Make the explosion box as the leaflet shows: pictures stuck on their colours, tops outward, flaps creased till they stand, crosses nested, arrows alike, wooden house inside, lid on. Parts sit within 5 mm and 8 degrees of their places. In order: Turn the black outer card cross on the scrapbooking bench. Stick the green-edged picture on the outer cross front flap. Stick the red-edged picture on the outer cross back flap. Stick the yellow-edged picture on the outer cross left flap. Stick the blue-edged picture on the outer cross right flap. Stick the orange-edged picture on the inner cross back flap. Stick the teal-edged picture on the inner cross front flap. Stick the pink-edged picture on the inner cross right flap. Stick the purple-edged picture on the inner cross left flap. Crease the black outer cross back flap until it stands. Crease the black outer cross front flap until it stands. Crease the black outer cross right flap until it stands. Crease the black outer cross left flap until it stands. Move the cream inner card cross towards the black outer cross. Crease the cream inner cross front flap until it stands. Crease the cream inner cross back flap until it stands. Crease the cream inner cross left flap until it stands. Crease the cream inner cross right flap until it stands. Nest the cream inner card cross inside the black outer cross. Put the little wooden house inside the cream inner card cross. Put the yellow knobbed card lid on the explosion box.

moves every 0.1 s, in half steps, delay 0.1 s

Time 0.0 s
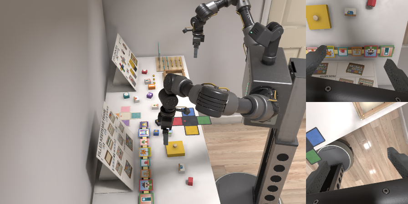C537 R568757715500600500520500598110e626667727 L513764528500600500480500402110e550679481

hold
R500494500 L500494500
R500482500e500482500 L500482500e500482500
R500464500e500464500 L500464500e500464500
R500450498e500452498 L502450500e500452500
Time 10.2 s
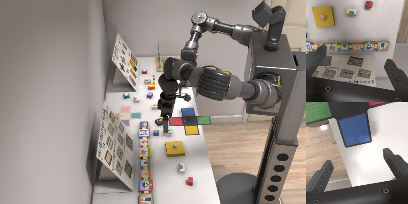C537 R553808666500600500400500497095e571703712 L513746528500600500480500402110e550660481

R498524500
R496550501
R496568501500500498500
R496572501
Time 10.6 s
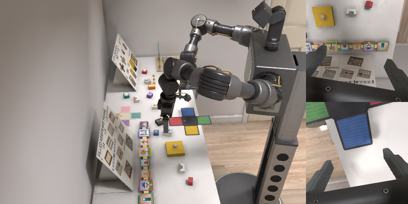C537 R552814666500600500400500497095e570707712 L513746528500600500480500402110e550660481

R498572500
R500566500e508566498
R502558500e510560500
R502548502e505542495
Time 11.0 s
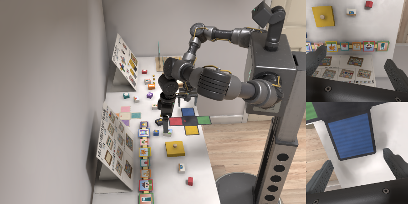C537 R552829666501600500400501497095e570719710 L513746528500600500480500402110e550660481

R500532500
R500516500
hold
hold
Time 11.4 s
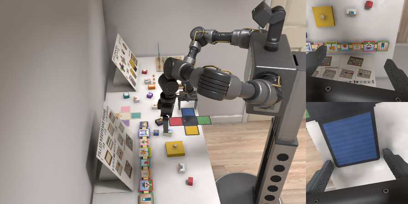C537 R552835666500600500400500497095e571725709 L513746528500600500480500402110e550660481

R500502500
R500502500500500500487
hold
hold
hold
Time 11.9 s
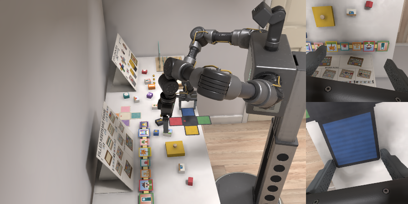C537 R552835666500600500400500497085e571725709 L513746528500600500480500402110e550660481

hold
R500502500500500498496
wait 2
R503482505500504500500
R508466517500512500500
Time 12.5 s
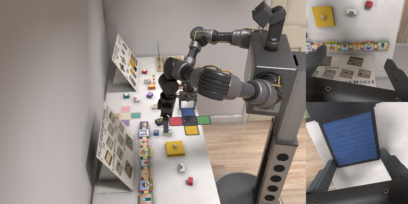C537 R552834666500600500400500497084e571725709 L513746528500600500480500402110e550660481

R516470537498526500500
R528486557500540500500
R532496565500546500500
R530500563500548500500
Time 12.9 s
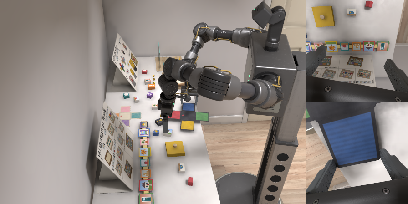C537 R556829675500600500402500519084e576722717 L513746528500600500480500402110e550660481

R528502557500548500500e546496543
R528500553500546500500e545494540
R524502548500544500500e542498534
R521508541500540500500e536504527
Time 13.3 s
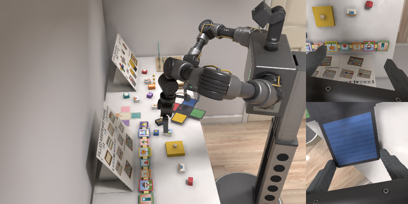C537 R561830687500600500414500551084e586722726 L513746528500600500480500402110e550660481

R514522526500526500500
R506530511500512500500
R501522504500504500500
R500508500500502500511
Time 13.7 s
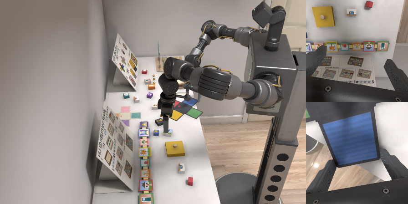C537 R564834691500600500423500564084e591724730 L513745528500600500480500402110e550660481

hold
hold
hold
hold
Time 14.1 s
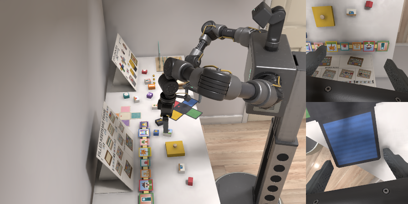C537 R564835691500600500424500564095e591725729 L513746528500600500480500402110e550660481

hold
R500476500 L498510488500518500467
R500448500 L495520477500538500500
R498414498 L493532465500558500500
R498392492e505430513 L489540455500572500500
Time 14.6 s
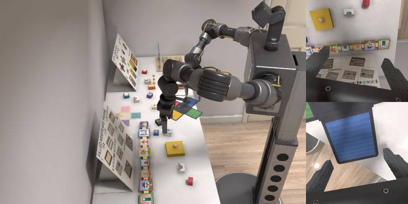C537 R564829692500600500424500565095e592722731 L512748526500600500467500405092e550662479

R492374481e497418507 L485546448500584500500
R488370470e489416496 L484550444500590502500e503538467
R482366461e481414486 L486552442500594502500e503544465
R480368455e477412478 L486554442500596500500e503550465
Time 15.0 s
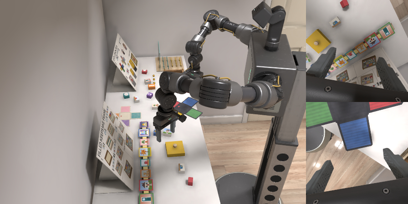C537 R562805688499600499424500564095e593706732 L510757516500600500421500438077e550667474

R478368454e476394466 L484552442500596500500e500544471
R478372456e482390461 L486552444500594500500e504544471
R481378457e488398462 L486550444500596502500e504544472
R484394463e496406462 L486552444500596502500e506550472
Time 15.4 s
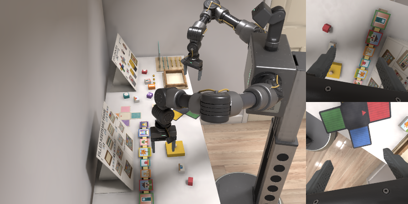C537 R558778679499600500423500564095e589686727 L506768504501600500400501502077e551677467

R488420472e499422467 L484552442498596502500e506546478
R492446481 L484552442498596502500e504544481
R496474491 L484550444500596502500e505540483
R498492498 L485550446500596500500e506540482
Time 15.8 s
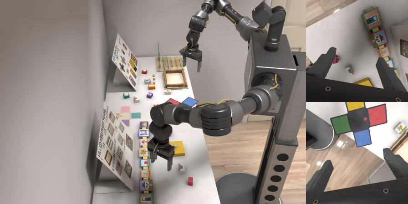C537 R556761673500600500423500564095e588670720 L503779491500600500424500565077e552687463

L485550446498596500500e503542487
R500500500 L486552446498594502500e502546489
L486552442500596502500e502540491
L486552442500596500500e501538494
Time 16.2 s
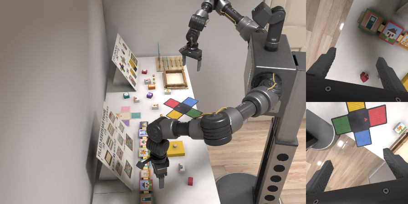C537 R555760673500600500423500564095e588670720 L500790480500600500482500598077e552696460

L486552444500596500500e496536499
L485550446500596500500e492538502
L484550444500596502500e493540506
L485550446500592502500e486536509
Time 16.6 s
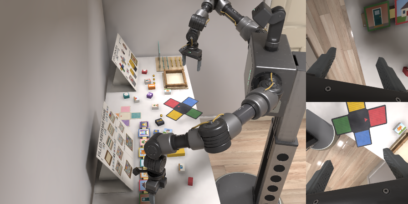C537 R555759672500600500423500564095e588670720 L497800468501600500549499587077e551703460

L487546450500584502500e488534513
L489540457498572500500
L491530465498558500500
L493520475500544500500
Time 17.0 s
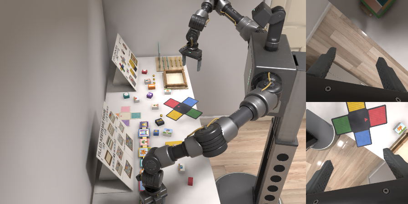C537 R555760672500600500423500564095e588670720 L495810457500600500590499544077e548711463

L497510486500524502500
L499504496
hold
hold
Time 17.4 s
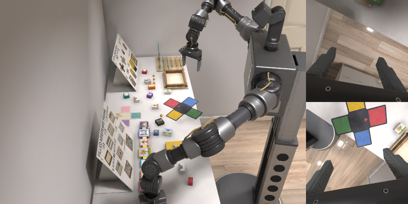C537 R555760673500600500423500564095e588670720 L493813454500600500597500525077e547713465

hold
B497500495
B489500481
B480501463
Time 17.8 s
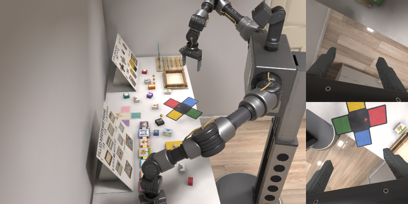C537 R556760673500600500424500565095e589670720 L493813455500600500597500525077e547713465

R509498504 L505494505 B472501449
L506492507 B469502444
B471501448
B477501461
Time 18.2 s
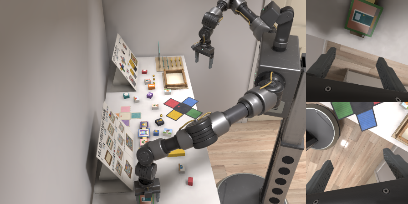C537 R580760682500600500433500575095e619670724 L487813475500600500599500511077e542713478

L495508493499500498500 B487500479
L493508494
R490502498 L496506495
hold
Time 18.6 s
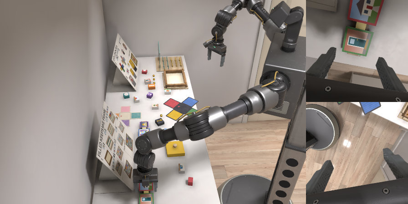C537 R594759686499600500439500580095e636670725 L486813486500600500600500503077e540713485

hold
hold
R504498498
hold
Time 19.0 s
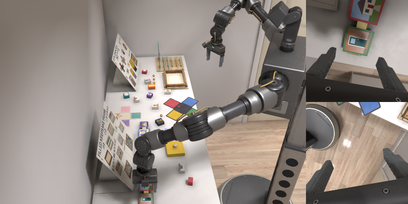C537 R593760686500600500439500579095e636670725 L485813486500600500600500503077e540713485

hold
hold
hold
hold
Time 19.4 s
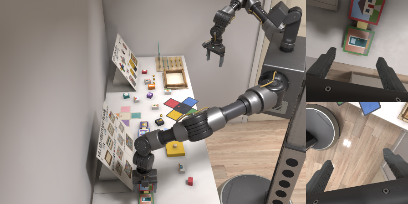C537 R593760685500600500439500579095e636670725 L485813486500600500600500503077e540713485

L504498498
L502500499
hold
hold
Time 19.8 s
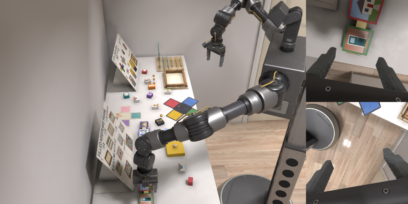C537 R593760686500600500439500579095e636670725 L486813486500600500600500503077e540712484

hold
hold
hold
L500524500
L500548500
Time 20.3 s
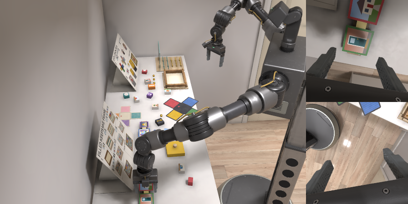C537 R593760686500600500439500579095e636670725 L486813486500600500600500503077e540712485

L500566500
L500568500
L500560500
L500546500
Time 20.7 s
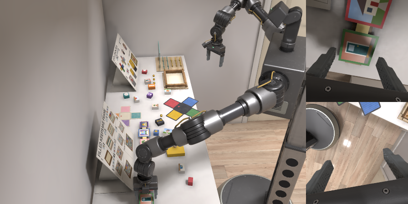C537 R593760686500600500439500579095e636670725 L486827486501600500600499503077e539721489

L500526500
hold
hold
L501498497501500502491
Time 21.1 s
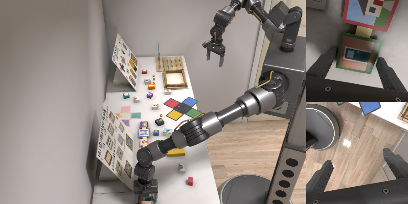C537 R593760686500600500439500579095e636670725 L486832486500600500600500503077e539727493

hold
L500500500500500500500
hold
hold
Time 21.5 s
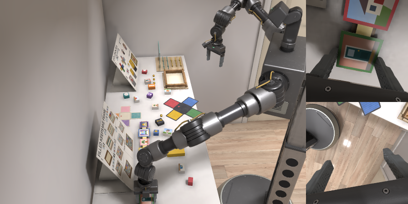C537 R593760685500600500439500579095e636670725 L485831485500600500600500503070e539727492

L501500502
L501502502500500500497
L501504502
L501504502
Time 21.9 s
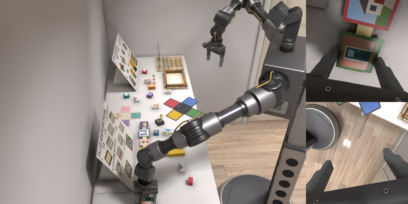C537 R593760685500600500439500579095e635670725 L486832485500600500600500503070e539727492

L501504502
L501504502
hold
hold
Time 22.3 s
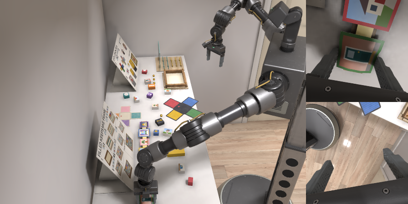C537 R593760685500600500439500579095e635670725 L486833485500600500600500504068e539728493

L501500502500500500492
hold
hold
hold
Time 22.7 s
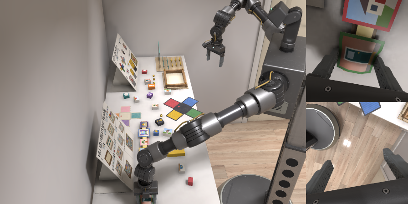C537 R593760685500600500439500579095e636670725 L486834485500600500600500504066e539728493

hold
hold
hold
hold
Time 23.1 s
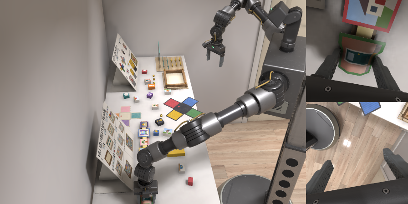C537 R593760686500600500439500579095e636670725 L485833486500600500600500503060e539728493

hold
hold
hold
L500500500500500500503
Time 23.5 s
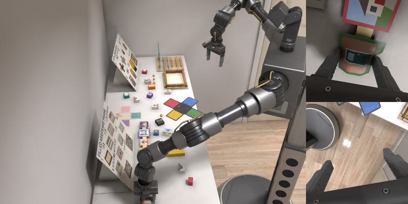C537 R593760685500600500439500579095e636670725 L485833486500600500600500503060e539728493

hold
L501486502500500500507
L500464500
L502436505500496500500
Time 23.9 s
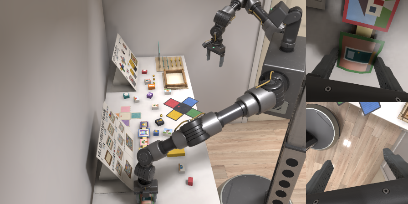C537 R593760686500600500439500579095e636670725 L485831486500600500600500504068e539727492

L510412517500492500500
L523416547500476500500
L539444586500456500500
L550472616499442498500
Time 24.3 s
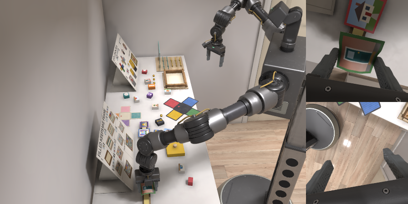C537 R593760685500600500439500579095e635670725 L489815492499600500599501516068e541714484

L553490625501438497500
L554498629502436499500
L555502626500436500500
L558500627502436499500e477512546
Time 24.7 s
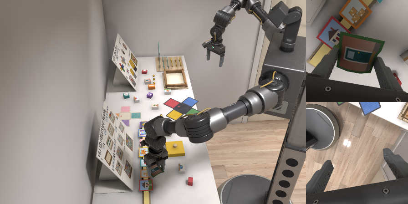C537 R593760686500600500439500579095e636670725 L499813518499600500582501557068e541713483

L557500626502436499500e475510555
L557500626502436499500
L558502627500436500500
L555500626500436500500
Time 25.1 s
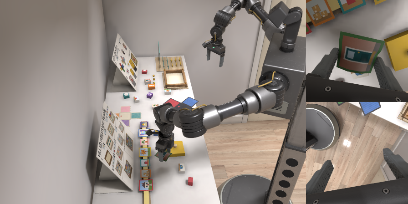C537 R593760686500600500439500579095e636670725 L511813544499600500549500587068e536716494

L555500626502434499500
L554500625502436499500e481512599
L556500624499436498500e483500613
L557498626499436498500e489498621
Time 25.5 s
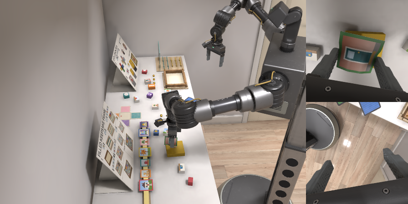C537 R593759685500600500439500579095e636670725 L522813570499600500505500600068e531720513

L558500627500436500500e497496624
L555498626500436500500e507500626
L554498625500436500500e516498627
L557500626502434499500e525502627
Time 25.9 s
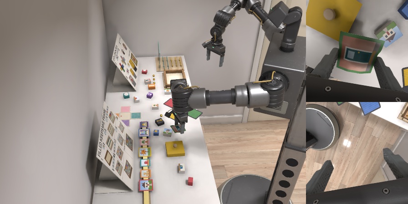C537 R593760686500600500439500579095e635670725 L534813597500600499460501591068e530720539

L554500625501436502500e534496623
L551500617500440500500e541500613
L547498604500446500500e544506601
L538500584500456500500e540510574
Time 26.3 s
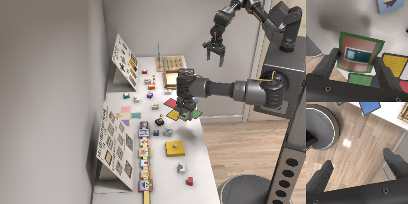C537 R593760686500600500439500579095e635670725 L544813619500600500427500569068e537720565

L528500562503468501500e531502558
L517500538503480501500
L507498516500492500500
hold
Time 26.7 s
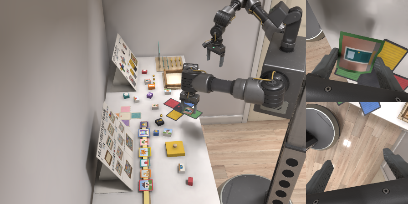C537 R593760686500600500439500579095e635670725 L550813634500600500412500548068e544721578

hold
hold
B500500495
B499500481
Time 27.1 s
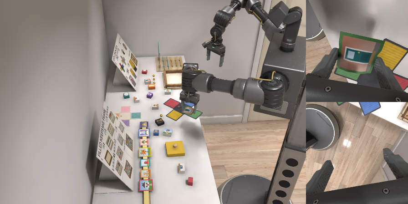C537 R593760686500600500439500579095e636670725 L550813634500600500412500548068e544721579

R503500501 B499500463
B499500449
L505498506 B499500446
R504500502 B498500453
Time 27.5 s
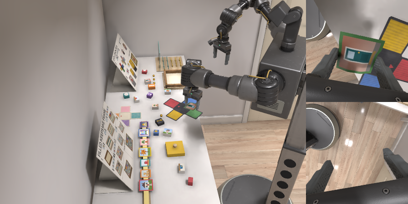C537 R606760693500600500449500586095e650670727 L557813647500600500419500558068e545721590

L499500498 B499500468
B500500486
R491498494
L495502496
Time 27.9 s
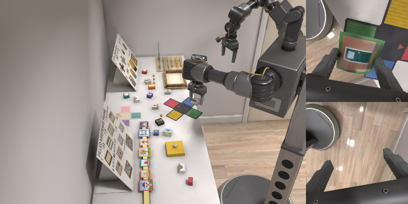C537 R616760698499600500456500590095e666670728 L564813656500600500424500565068e547721603

hold
hold
hold
hold
